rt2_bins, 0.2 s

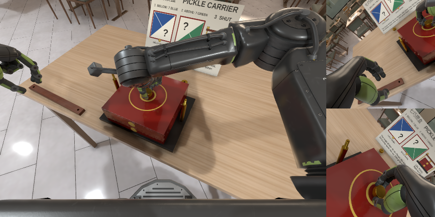R 433 58 117, 1 -3 -100, 99 -12 1, 24, tips 15 27 124, 25 65 125, 6 67 125, -10 43 56, -22 42 51. L 370 368 223, 0 0 -100, -93 37 0, 26, tips 15 -26 124, 24 -68 125, 7 -68 126, -10 -40 66, -22 -39 60. Base. Head 0 55. Camera 94 3 503, 57 0 -82, 0 -100 0

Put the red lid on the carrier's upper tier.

0 128 128 128 128 128 128 188 126 115 131 129 136 130 128 135 130 128 128 128 128 128 128 128 128 128 128 128 128 131 128 131 128 128 125 128 128 125 128 128 128 128 128 128 128 128 128 128 128 128
